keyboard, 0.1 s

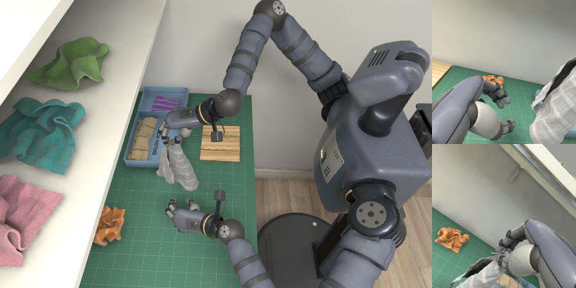R -132 703 578, -34 94 2, -94 -34 3, 0, tips 15 43 123, 23 56 125, 6 56 124, -10 43 56, -22 42 51. L -108 871 466, -25 57 79, 97 9 24, 26, tips 15 -26 125, 24 -67 125, 6 -67 126, -9 -40 67, -21 -39 60. Base. Camera 1840, 0 78 63, 100 0 0

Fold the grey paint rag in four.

R> w1 e2 L> a1 r2 w6 i3 q3 x1 index 0 1 0
